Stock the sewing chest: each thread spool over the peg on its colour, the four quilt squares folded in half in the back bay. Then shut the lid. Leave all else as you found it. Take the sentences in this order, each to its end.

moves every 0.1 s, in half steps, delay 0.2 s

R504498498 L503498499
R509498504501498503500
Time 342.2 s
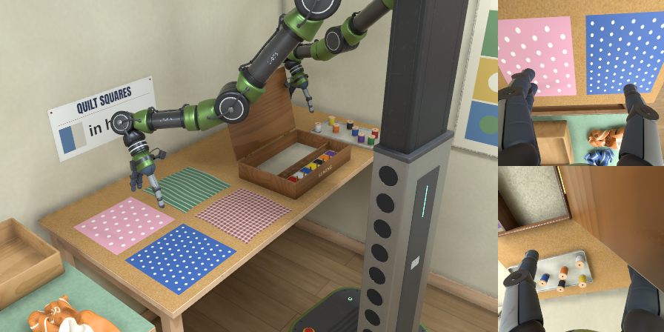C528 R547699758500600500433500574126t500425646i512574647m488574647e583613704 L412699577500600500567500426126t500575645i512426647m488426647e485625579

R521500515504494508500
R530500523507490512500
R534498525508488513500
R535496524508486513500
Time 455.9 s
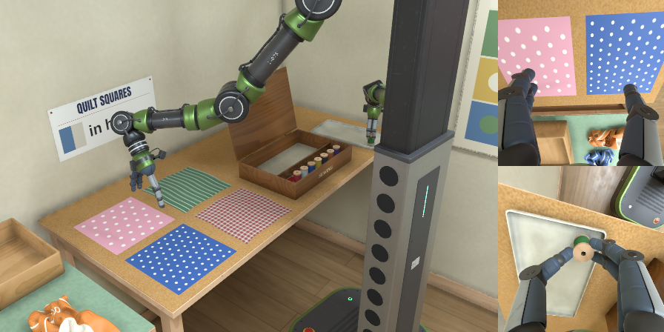C528 R626726736500600500467500406022t500482645i512520647m488521647e624645636 L412699577500600500567500426126t500575645i512426647m488426647e484625579

R466432465500480500500
R441444440500476500500
R422454420499476502500
R406464407499474502500
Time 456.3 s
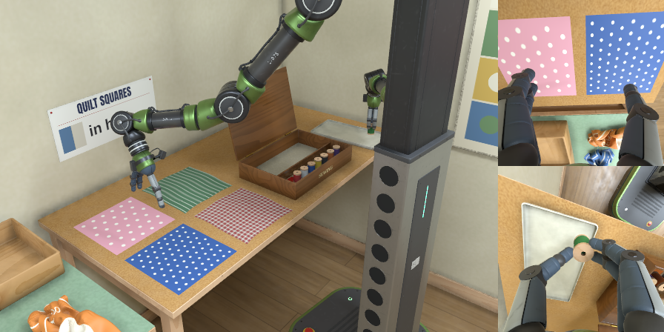C528 R624713734500600500474501403022t500482645i512520647m488521647e625644631 L412699577500600500567500426126t500575645i512426647m488426647e484625579

R399472399499474502500
R402482402499474502500
R406490407499474502500
R412496413499472502500
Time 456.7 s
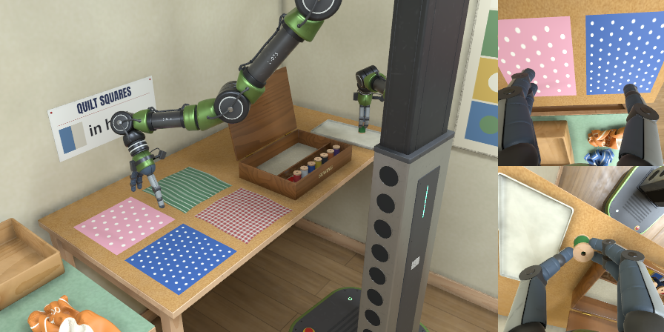C528 R610707720501600500488500401022t500482645i512520647m488521647e632641620 L412699577500600500567500426126t500575645i512426647m488426647e484625579

R413500414499470502500
R415500415499470502500
R415500415499470502500
R415500415499470502500
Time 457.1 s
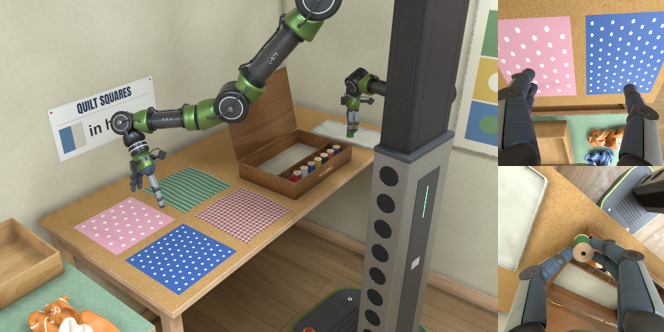C528 R595705705501600500503500400022t500482645i512520647m488521647e644638618 L412699577500600500567500426126t500575645i512426647m488426647e484625579

R415500415499470502500
R415500415499470502500t500510497
R413500414499470502500
R413500414499470502500
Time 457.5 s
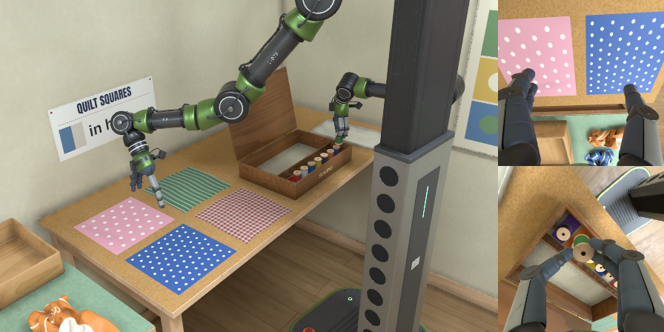C528 R581705692501600501519500402022t500482645i512520647m488521647e654638626 L412699577500600500567500426126t500575645i512426647m488426647e484625579

R413500414499470502500
R413500414499470502500
R412500413499470502500
R412500413497470501500
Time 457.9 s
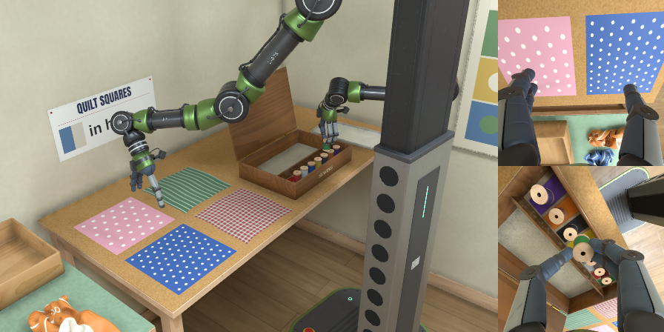C528 R567705678500600501535501407022t500481645i512520647m488521647e655639638 L412699577500600500567500426126t500575645i512426647m488426647e484625579

R412498413497470501500
R412498413497470501500
R413498411500470500500
R413498411500470500500
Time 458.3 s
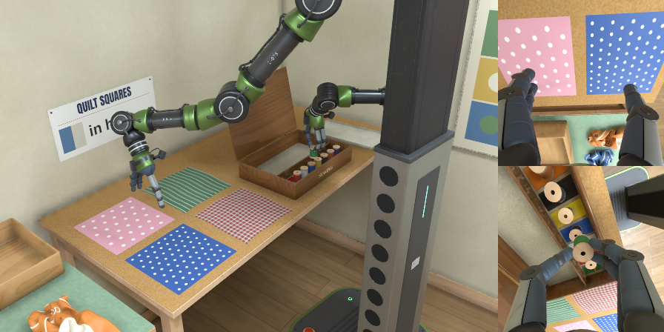C528 R552705665500600501551500414022t500481645i512520647m488521647e647642646 L412699577500600500567500426126t500575645i512426647m488426647e484625579

R413498414499470502500
R427498426499474502500
R443498442499480502500
R466498462
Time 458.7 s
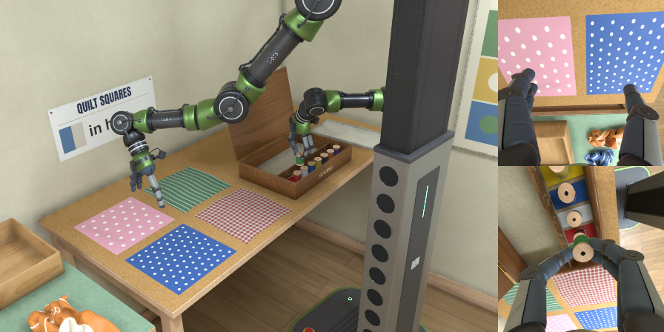C528 R537705651500600501564500423022t500481645i512520647m488521647e634645648 L412699577500600500567500426126t500575645i512426647m488426647e484625579

hold
hold
hold
hold
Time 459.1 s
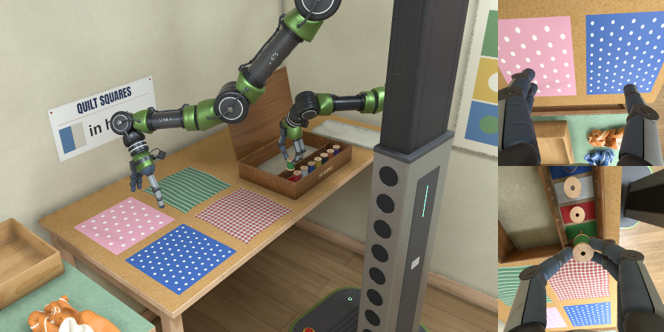C528 R530705643500600501571500429022t500481645i512520647m488521647e627645647 L412700577500600500567500426126t500575645i512426647m488426647e484625579

hold
R502512501498498499500
R501526503497498498500
R501544503495500497500
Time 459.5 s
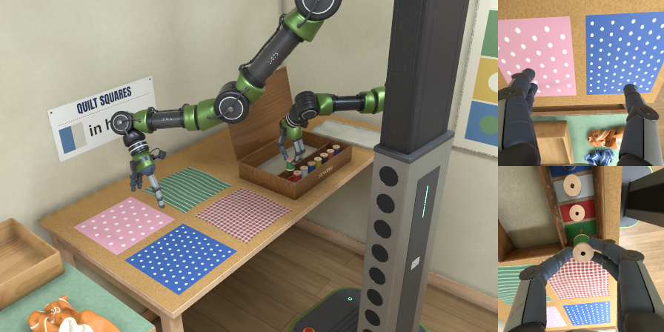C528 R530705643500600500571500429022t500481645i512520647m488521647e627645647 L412699577500600500567500426126t500575645i512426647m488426647e484625579

R501556506495500497500
R501556506495500497500
R501548506
R502530501
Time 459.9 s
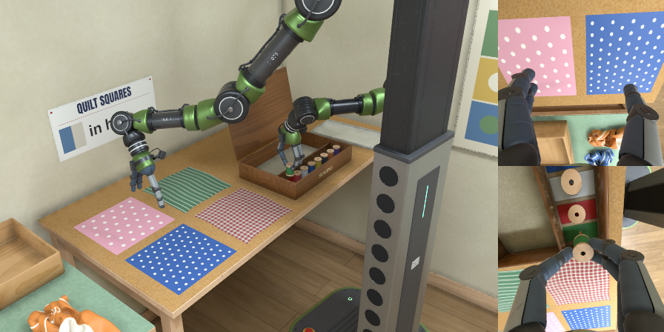C528 R529712643502600498571497430022t500481645i512520647m488521647e626645647 L412699577500600500567500426126t500575645i512426647m488426647e484625579

hold
hold
hold
hold
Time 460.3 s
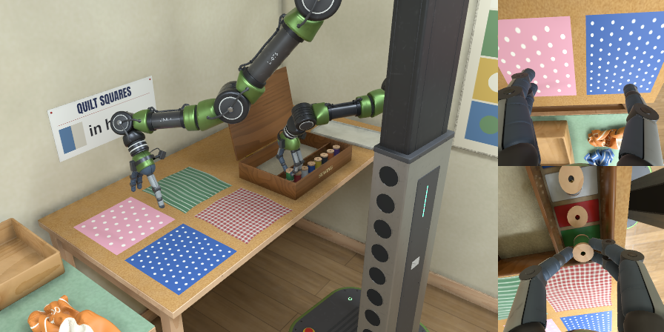C528 R529717644503600497571496430022t500481645i512520647m488521647e624645647 L412700577500600500567500426126t500575645i512426647m488426647e484625579

R503500499
R503502499
R503506499
R503508499
R503510499
R503510499
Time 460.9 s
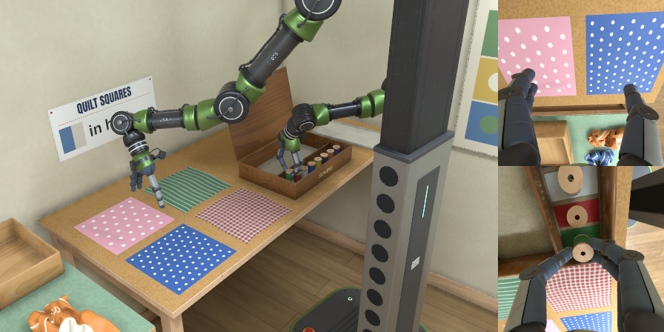C528 R529718644503600497571496430022t500481645i512520647m488521647e624645647 L412700577500600500567500426126t500575645i512426647m488426647e484625579

R502510501
R502510501t500509497i500490496
hold
hold
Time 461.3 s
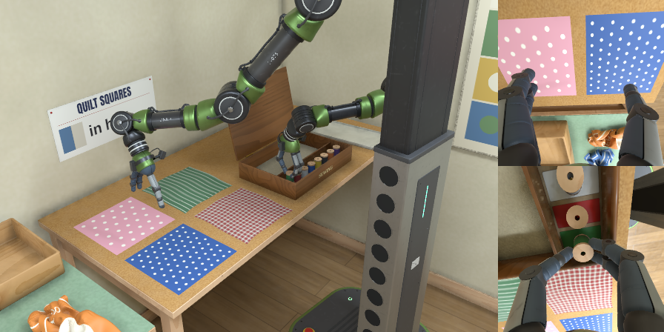C528 R529720644503600497571496430022t500481645i512520647m488521647e624645647 L412699577500600500567500426126t500575645i512426647m488426647e484625579

hold
hold
R503504499
R503510499
R503514499
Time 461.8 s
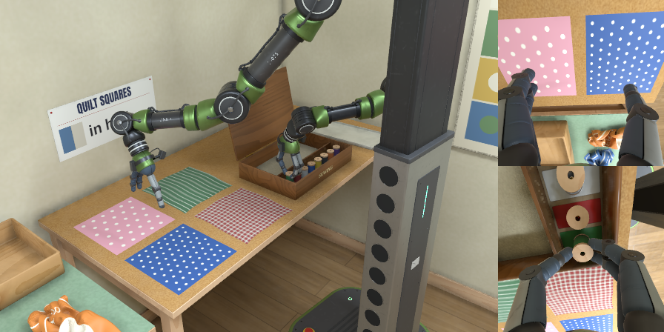C528 R529721644503600497571496430022t500481645i512519646m488520647e623645647 L412699577500600500567500426126t500575645i512426647m488426647e484625579

R503514499
R503514499
R503514499
R503510499
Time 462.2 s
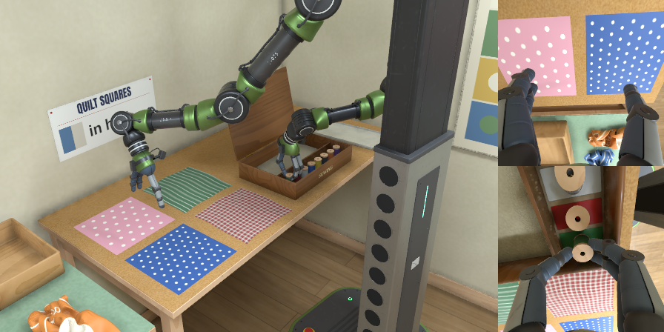C528 R529723644503600497571496430022t500481645i512519646m488520647e623645647 L412700577500600500567500426126t500575645i512426647m488426647e484625579

hold
R503502499
hold
hold
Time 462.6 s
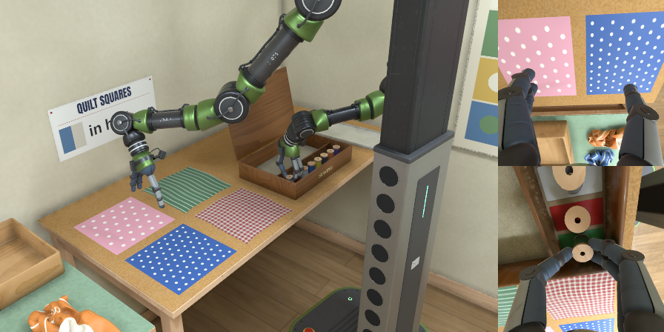C528 R529725644503600497571496430022t500481645i512519646m488520647e623645646 L412699577500600500567500426126t500575645i512426647m488426647e484625579

hold
Rt500505499i500495499m500495499
Rt500499500i500499500m500499500
Rt500499500i500502500m500502500
Rt500498500i500503500m500503500
Rt500497500i500504500m500504500
hold
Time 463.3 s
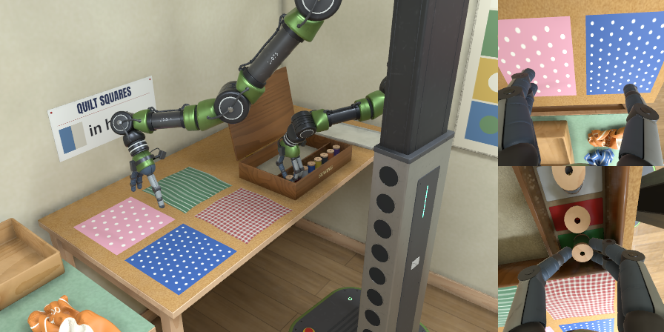C528 R529725644503600497571496430026t500479646i512521647m488522647e623645646 L412699577500600500567500426126t500575645i512426647m488426647e484625579

Rt500497500m500501500
hold
hold
hold
R503486499
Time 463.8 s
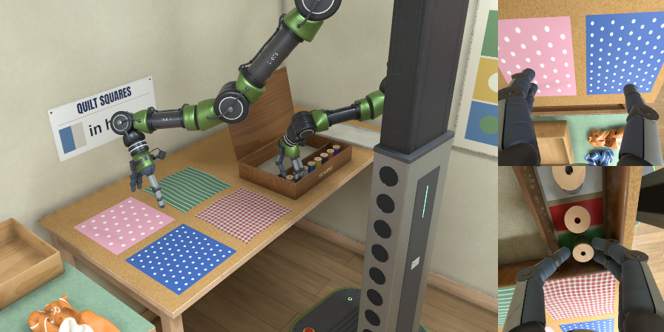C528 R529725644503600497571496430032t500475646i512524647m488525647e623645646 L412699577500600500567500426126t500575645i512426647m488426647e484625579

R503472499
R503452499502500501500
R503436499503500502500
R503426499505500503500
R503424499505500503500
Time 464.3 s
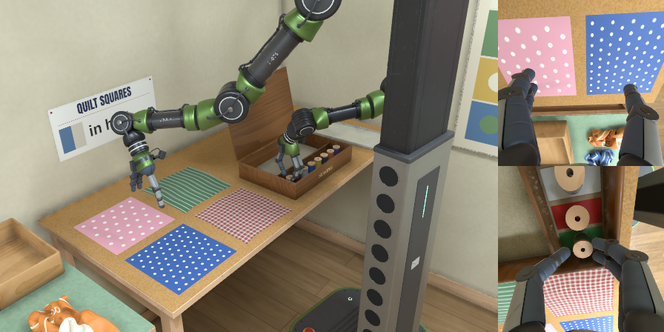C528 R529721644502600497571496430032t500475646i512524647m488525647e623645647 L412700577500600500567500426126t500575645i512426647m488426647e484625579

R503432499
R503446499503500502500
R503466499
hold
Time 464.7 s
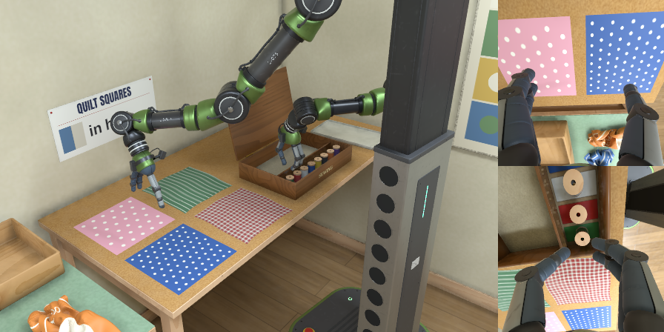C528 R529710644501600499571499430032t500475646i512524647m488525647e626645647 L412699577500600500567500426126t500575645i512426647m488426647e484625579

hold
hold
hold
B500502501
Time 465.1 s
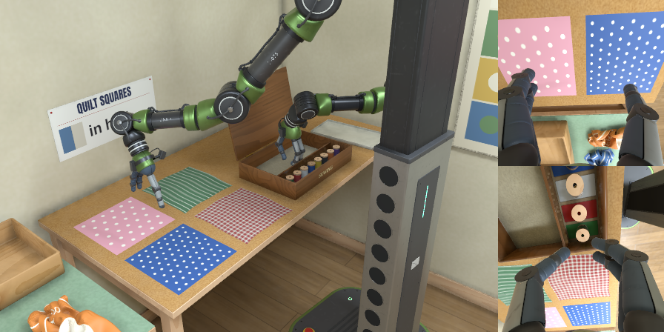C528 R529706644500600500571500430032t500475646i512524647m488525647e626645647 L412699577500600500567500426126t500575645i512426647m488426647e484625579

B498510503
B496521507
B494531510
B492540513
B490547515
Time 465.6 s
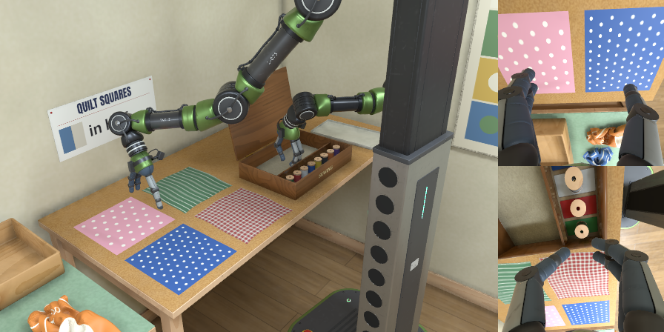C528 R527706641500600500572500431032t500475646i512524647m488525647e623645644 L411699573500600499568500427126t500575645i512426647m488426647e482625575

B489552517
B489554518
B489555518
B489552518
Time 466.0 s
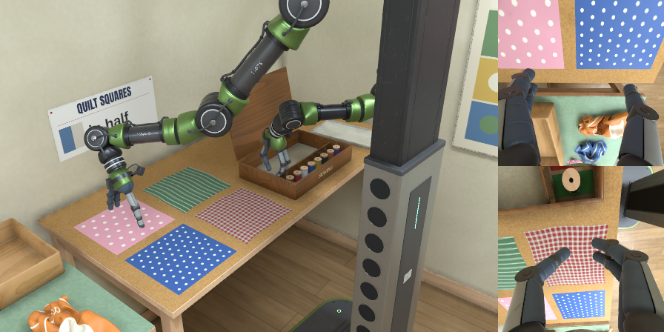C528 R512706620500600500575500434032t500475646i512524647m488525647e609645629 L399700547500600500571500430126t500575645i512426647m488426647e471625554

B490548516
B492542514
R506498502 B493535511
B495525509
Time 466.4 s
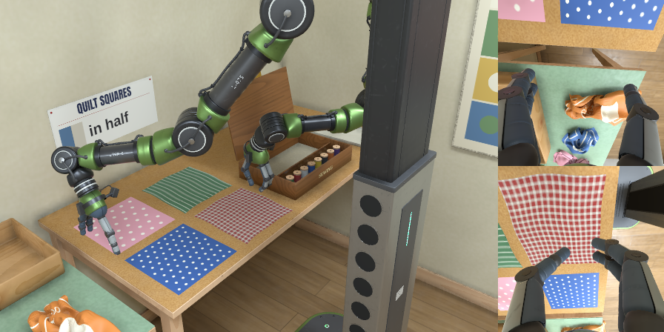C528 R497706596500600501578500438032t500475646i512524647m488525647e594645611 L388700517500600500575500434126t500575645i512426647m488426647e460625528

B497514505
hold
hold
hold
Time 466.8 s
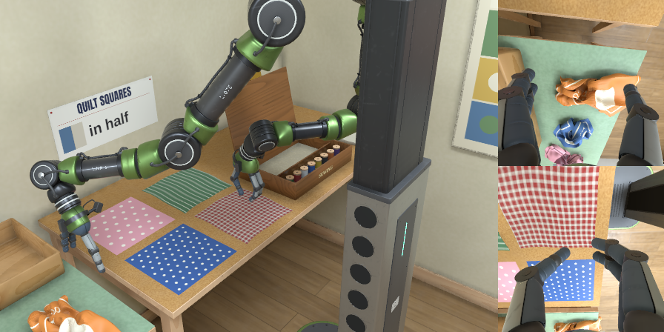C528 R490706584500600501580500440032t500475646i512524647m488525647e587645601 L383700502500600500577500436126t500575645i512426647m488426647e455625515

hold
hold
hold
hold
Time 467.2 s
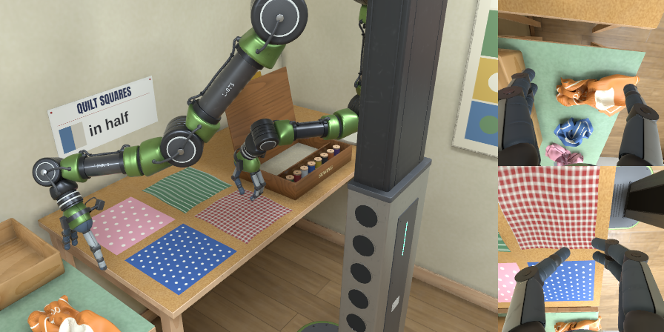C528 R491706585500600500580500440032t500475646i512524647m488525647e587645601 L384699504500600500577500436126t500575645i512426647m488426647e455625515

hold
hold
R506498511t500498500i500502500m500501500 L505500518501508501500t500497500i500503500m500503500
R508500518t500495500i500505500m500504500 L507506534504516501500t500489500i500511500m500511500
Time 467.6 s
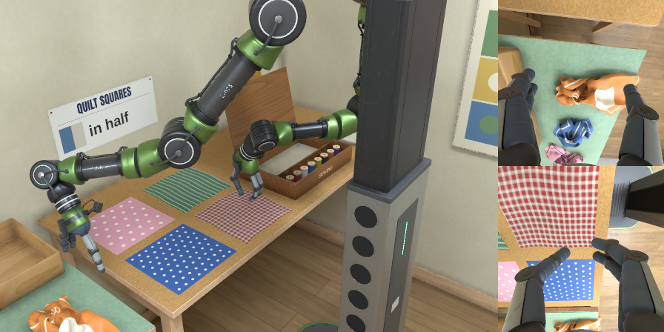C528 R490706584500600501580500440032t500475646i512524647m488525647e587645601 L384700502500600500577500436126t500575645i512426647m488426647e455625515

R511500529500502500500 L509512556509528502500t500488500i500512500m500512500
R516502539 L514516574510538504500t500489500i500511500m500511500
R519502544 L517516586512544505500t500489500i500511500m500511500
R519504547500502500500 L523518591513546504500t500489500i500511500m500511500
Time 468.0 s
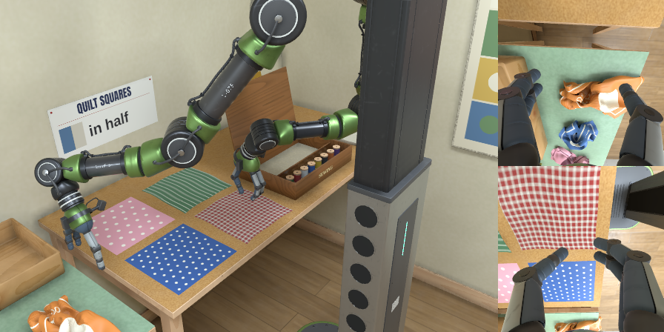C528 R491706587500600500580500440039t500471646i512528647m488528647e588645601 L384701507500600502572502430113t500566646i512436647m488436647e457626517

R521506548 L525514592513548504500t500489500i500511500m500511500
R517506547499504501500 L529514591513548504500t500489500i500511500m500511500
R518508546 L530512589511548502500t500489500i500511500m500511500
R516508544 L531510588511548502500t500489500i500511500m500511500
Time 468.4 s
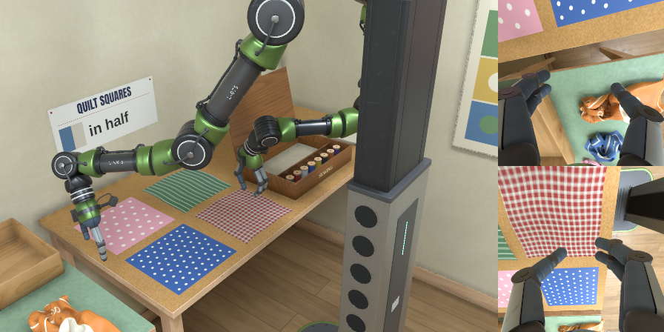C528 R494706594500600500579500439042t500470646i512529647m488529647e592645602 L387704521499600509552508415087t500553646i512449647m488449647e463630521

R515510543501502501500 L536510586511548502500t500489500i500512500m500512500
R515510543 L540508584509548502500t500488500i500512500m500512500
R513512542500502500500 L542508581509548502500t500496499i500503499m500503499
R513512542500502500500 L545508578509550502500t500484496i500512497m500512497
